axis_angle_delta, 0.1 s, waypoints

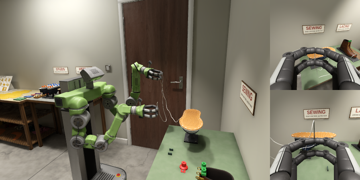R 608 -42 1032, 99 14 0, 14 -99 0, 0, tips 18 -7 130, 18 5 131, -18 6 130, -18 -6 130. L 575 163 1228, 92 -30 -24, -30 -95 0, 0, tips 18 6 132, 18 -5 133, -18 -5 133, -18 5 133. Base. Camera 890 -1037 1444, -40 89 -24, 92 40 -5

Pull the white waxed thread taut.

right position: 0.0 -0.1 0.0; rotation: -0.08 0.39 -0.92 0.2; thumb: 0.0 0.2 -0.1; index: 0.0 -0.4 -0.3; middle: 0.0 -0.5 -0.2; ring: 0.0 0.4 -0.2
left position: 0.2 0.2 -7.8; rotation: 0.46 0.89 -0.08 17.9; gripper: 0.0; thumb: 0.0 -0.3 -0.4; index: 0.0 0.7 -0.5; middle: 0.0 0.7 -0.5; ring: 0.0 -0.7 -0.5
base: 0.0 0.0 0.0
